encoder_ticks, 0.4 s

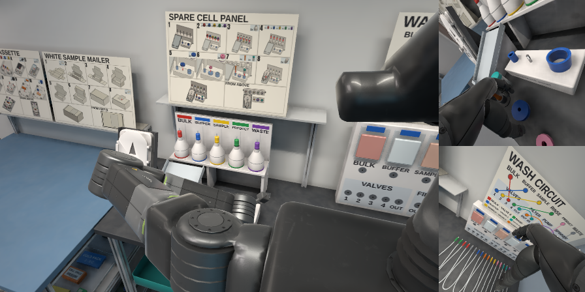R joints 109 45 -58 98 -100 110 -132, 449 -228 1345, 0 0 -100, 100 0 0, 96, tips 15 -12 123, 21 106 124, 4 106 125, -13 107 122, -28 104 102. L joints 74 61 -112 125 33 -92 135, 347 328 865, 0 0 -100, -53 -85 0, 72, tips 15 -3 124, 24 -90 125, 6 -90 125, -10 -41 66, -21 -39 59. Torso joints 364. Base. Camera -209 125 1567, 80 28 -53, 32 -95 -2
3293,2555,1385,3158,905,3302,543,96,15,-12,123,21,106,124,4,106,125,-13,107,122,-28,104,102,2891,2744,775,3475,2425,1000,3585,72,15,-3,124,24,-90,125,6,-90,125,-10,-41,66,-21,-39,59,364,0,0,2048

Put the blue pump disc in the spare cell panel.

3293,2555,1385,3158,905,3302,543,96,15,-12,123,21,106,124,4,106,125,-13,107,122,-28,104,102,2859,2731,768,3445,2397,1024,3597,55,15,-12,124,24,-82,125,6,-81,125,-10,-41,66,-21,-39,59,364,0,0,2048
